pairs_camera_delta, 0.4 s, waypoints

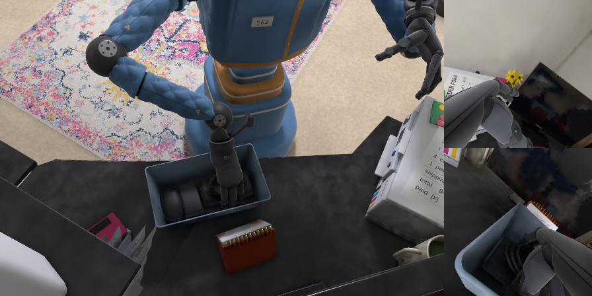R 24 108 1053, -6 54 84, 28 82 -50, 64, tips 18 5 124, 27 86 125, 6 86 124, -16 87 121. L 404 -169 839, -71 71 -4, -69 -67 27, 96, tips 17 13 122, 29 -106 124, 6 -107 125, -18 -107 121. Camera 1009, 3 -47 -88

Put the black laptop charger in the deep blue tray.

R: position x=+0 y=+0 z=+0 grip=+7 thumb thumb_x=+0 thumb_y=-4 thumb_z=+0 index index_x=+0 index_y=+4 index_z=+0 middle middle_x=+0 middle_y=+4 middle_z=+0 ring ring_x=+0 ring_y=+4 ring_z=+0 | L: position x=+0 y=+0 z=+0 rotation rx=+0.0 ry=+0.1 rz=+0.0
